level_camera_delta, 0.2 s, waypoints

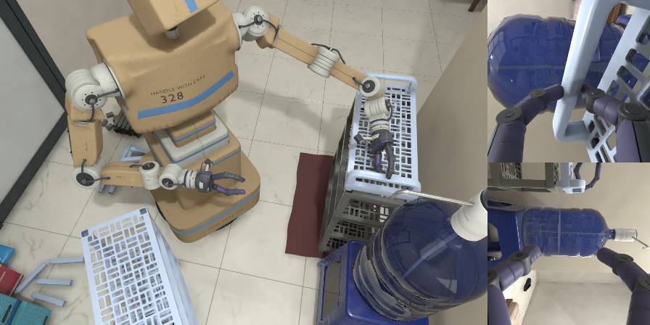R -24 923 524, 99 0 -16, 0 -100 0, 60, tips 0 -38 146, 0 38 146. L 427 864 522, -2 24 -97, -10 97 24, 9, tips 0 14 146, 0 -12 146. Camera 1588, -1 83 55, 100 1 0

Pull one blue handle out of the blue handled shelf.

R500500500500500500501t500500501i500500500 L503499499503500508491t500476488i500531482
